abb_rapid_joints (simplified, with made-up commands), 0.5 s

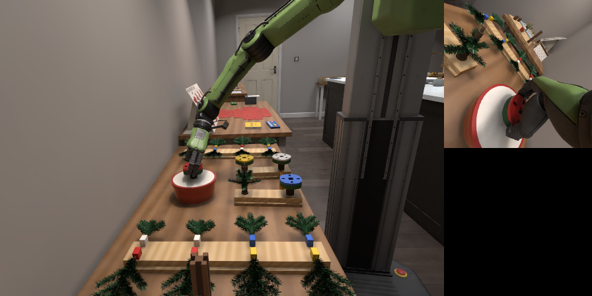R joints -40 55 45 33 35, 134 -664 826, 8 -34 -94, 99 15 3, 61, tips 16 11 125, 24 87 125, 7 87 125, -10 40 63. Torso joints 852. Base. Camera 899 -407 1170, -93 -18 -32, -18 98 -5
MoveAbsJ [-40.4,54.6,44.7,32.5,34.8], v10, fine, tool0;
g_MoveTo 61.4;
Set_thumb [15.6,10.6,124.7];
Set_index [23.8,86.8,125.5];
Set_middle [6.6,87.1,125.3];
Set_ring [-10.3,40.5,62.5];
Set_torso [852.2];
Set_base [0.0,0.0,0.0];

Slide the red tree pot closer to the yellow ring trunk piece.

MoveAbsJ [-40.9,54.2,39.5,40.4,32.8], v80, fine, tool0;
g_MoveTo 46.5;
Set_thumb [19.1,55.9,110.6];
Set_index [22.0,61.6,121.5];
Set_middle [5.6,62.5,119.3];
Set_ring [-10.3,41.0,58.2];
Set_base [0.1,0.0,0.1];
